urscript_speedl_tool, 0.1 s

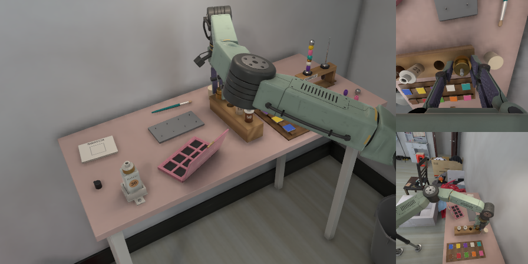R 35 649 1016, 0 100 0, -37 0 93, 36. Base. Camera 728, -4 63 78, 100 7 0

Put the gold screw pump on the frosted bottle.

speedl(in_tool([0.002, -0.001, -0.198, 0.00, 0.00, 0.00]), a=5)
rq_move(198)
set_base([0.000, 0.000, 0.00])
